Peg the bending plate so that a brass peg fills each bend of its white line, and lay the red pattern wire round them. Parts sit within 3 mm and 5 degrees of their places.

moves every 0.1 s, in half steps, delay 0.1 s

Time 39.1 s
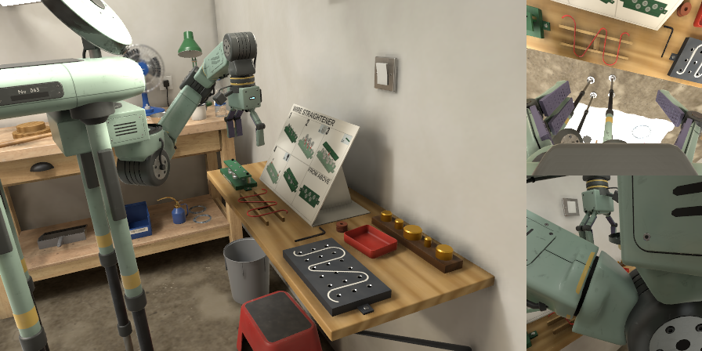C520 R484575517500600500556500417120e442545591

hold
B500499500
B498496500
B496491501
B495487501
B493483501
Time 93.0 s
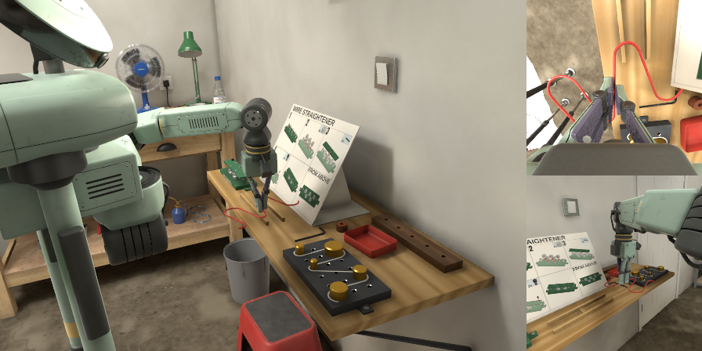C520 R492613496499600509598500518003e403562502

R526500429498558500500
R530500430498558500500
R534500432498558500500
R538502436500558500500
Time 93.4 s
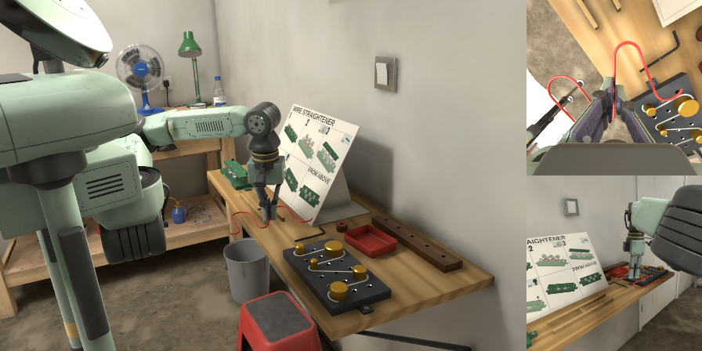C520 R498613481502600508597501474003e411564505

R540502434500560500500
R541500438498560500500
R541500440498558500500
R545500442500558500500
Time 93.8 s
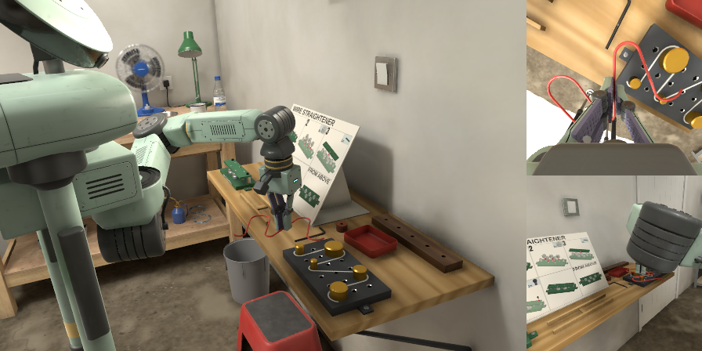C520 R507613467505600506575501434003e425566508

R547500445500558500500
R551500445498560500500
R553500447498560500500
R553500447500558498500
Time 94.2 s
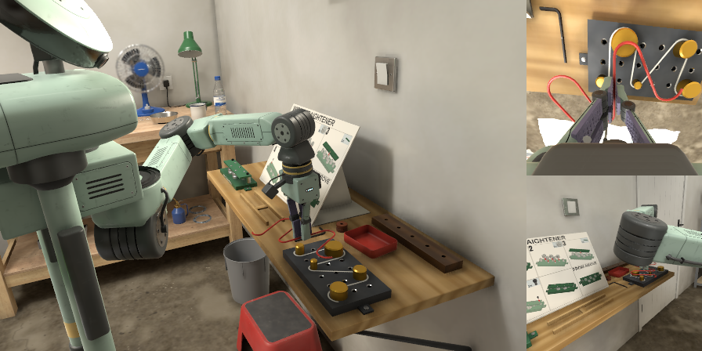C520 R518613454506600503539500408003e442568509

R553500447500558498500
R547506453500556500500
R542514458500554500500
R528524471500534498500
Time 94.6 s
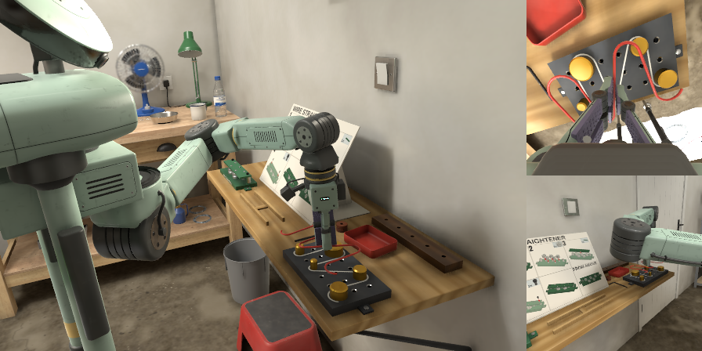C520 R528614444507600500496501400003e459571506

R515530485
R504522494
hold
hold
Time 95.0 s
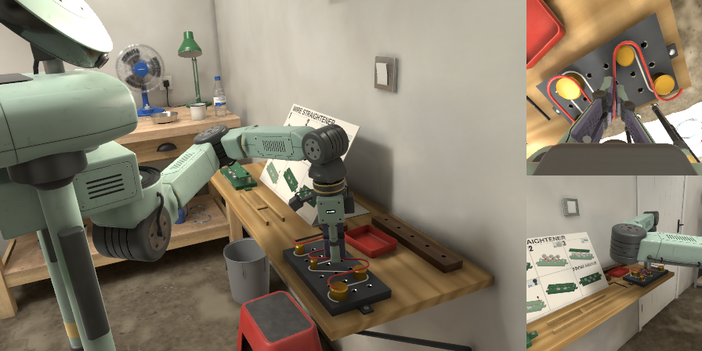C520 R532619440508600500486501401003e465574504

hold
hold
R502504500
R502510502
R500512502
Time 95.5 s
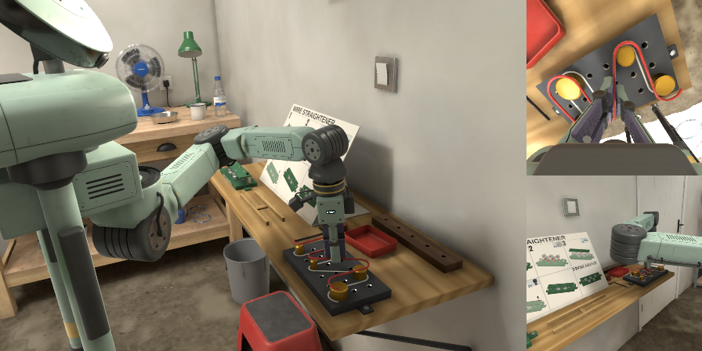C520 R532620441508600500487501401003e464574505

R498510500
R500510500
R500510500
R500510500
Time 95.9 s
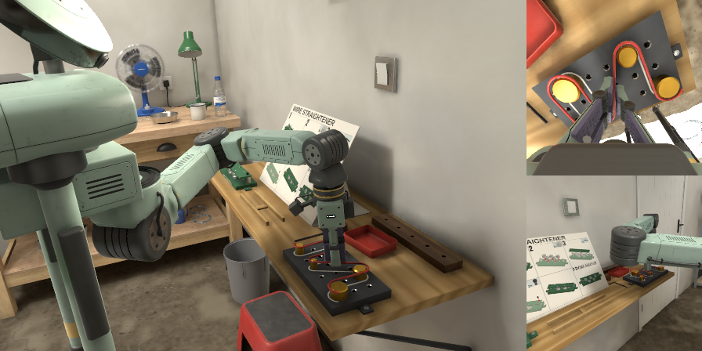C520 R532622441508600500487501401003e464575505

R500510500
R500510500
R500510500
R500510500
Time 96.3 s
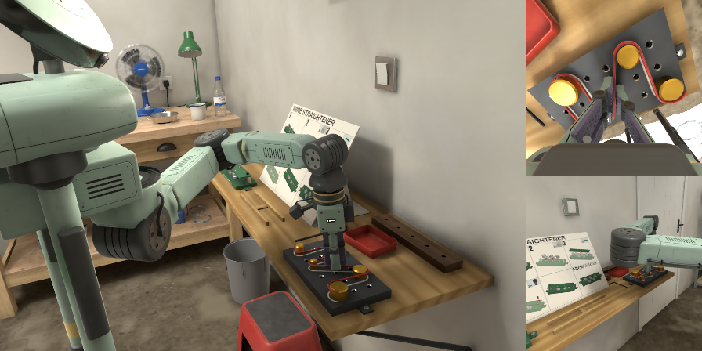C520 R532625441508600500487501401003e464577505

R500512498
R500500500
hold
hold
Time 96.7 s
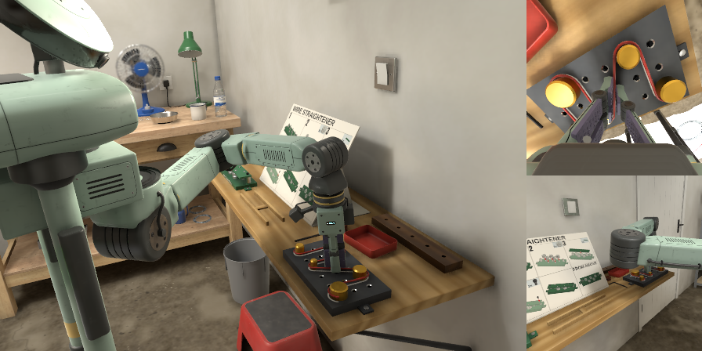C520 R532625441508600500487501401003e464577505

hold
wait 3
R502502498500502500500
R502504498
R500506500
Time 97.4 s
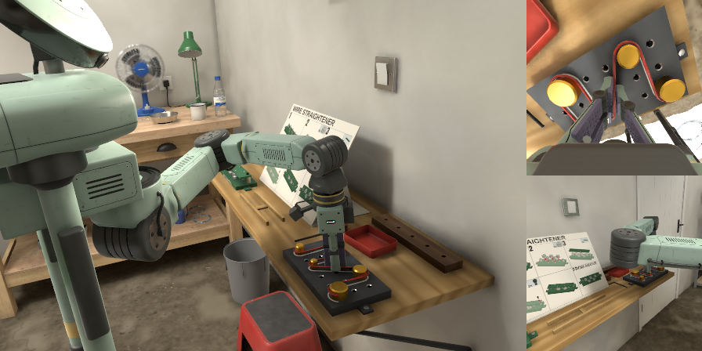C520 R532625441508600500486501401003e464577505

R500506500
hold
hold
hold
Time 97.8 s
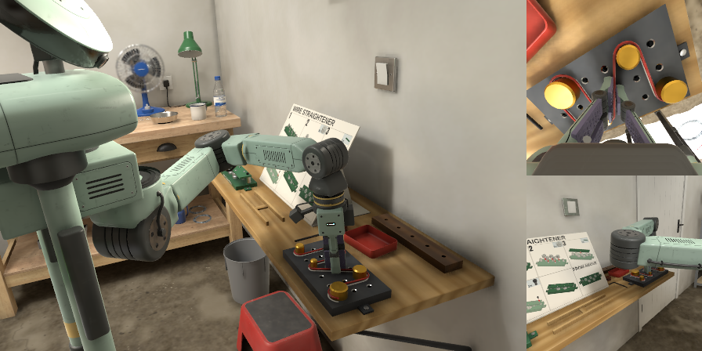C520 R532626441508600499486501401003e464577505

R500500500500500500510
R500500500500500500508
hold
hold
hold
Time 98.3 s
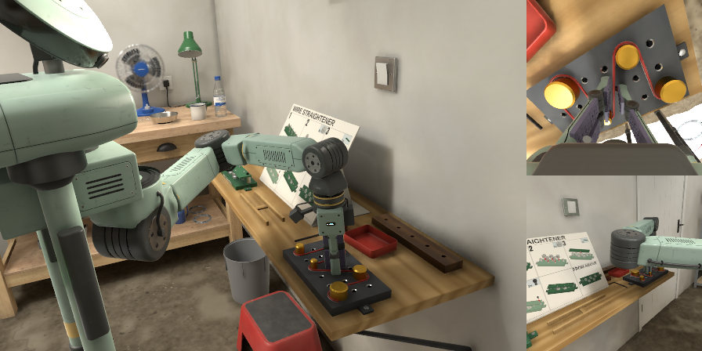C520 R532626440508600499486501401014e464577505

hold
R500492500
R500474500
R498452500
